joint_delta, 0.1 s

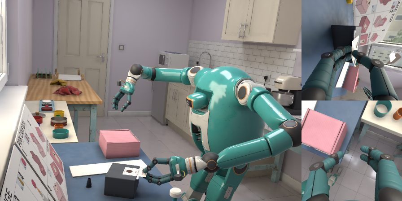R joints 64 69 -44 116 73 -76 123, 507 -211 176, 42 20 -88, 43 -90 0, 41, tips 0 -30 145, 12 29 147, -12 29 146. L joints 17 79 -35 101 -118 -6 9, 534 371 78, 86 -41 -31, 27 -14 95, 0, tips 0 9 145, 12 -7 147, -12 -6 147. Torso joints 479. Base. Camera 894 1283 560, -35 -91 -21, -94 34 9

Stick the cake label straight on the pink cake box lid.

R502497499497499499499501t500500500i500500499m500500500 L504501498499500501502501t500499499i500501499m500501500 B500500500
